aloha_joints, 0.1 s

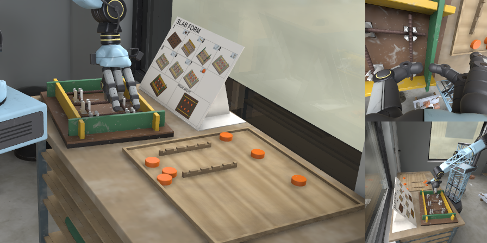R joints -62 61 -55 104 46 54 99, 636 195 899, -10 -23 -97, -37 -89 25, 12, tips 0 -19 157, 30 110 169, 0 16 159, -30 110 168. Torso joints 570. Camera -492 -1059 1556, 70 60 -39, 67 -74 6
[-1.075, 1.064, -0.959, 1.816, 0.799, 0.948, 1.730, 0.08, 0.000, -0.019, 0.157, 0.030, 0.110, 0.169, 0.000, 0.016, 0.159, -0.030, 0.110, 0.168, 0.570]

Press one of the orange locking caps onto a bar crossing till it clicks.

[-0.991, 1.002, -0.910, 1.913, 0.810, 0.852, 1.535, 0.08, 0.000, -0.019, 0.158, 0.030, 0.121, 0.160, 0.000, 0.016, 0.160, -0.030, 0.121, 0.159, 0.570]
